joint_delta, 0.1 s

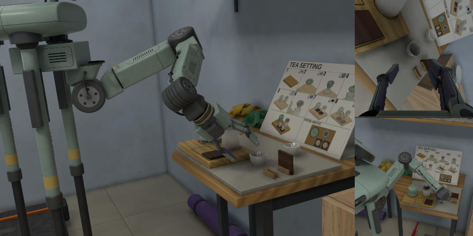R joints -11 113 101 117 -70 -97 -11, 689 -251 89, 66 26 -71, 75 -17 63, 71. Torso joints 618. Base. Camera 533 -1288 426, -2 97 -22, 100 0 -9

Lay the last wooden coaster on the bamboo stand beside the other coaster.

R530497524466526495701500 B500500500
